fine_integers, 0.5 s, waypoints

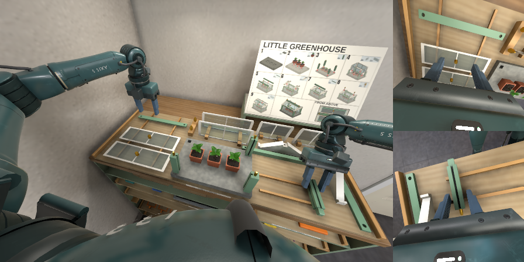R 409 -296 41, -50 0 -86, 1 100 0, 37. L 514 348 147, 0 0 -100, 0 -100 0, 64. Base. Camera 108 22 491, 69 20 -70, 27 -96 0
40857,-29630,4094,-86,-26127,-7,3711,51356,34837,14743,-31375,60,15,6375,0,0,0

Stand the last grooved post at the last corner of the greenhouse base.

40842,-29637,4102,-75,-26210,-37,11,51341,34834,14774,-31376,58,10,6375,-9,7,-1
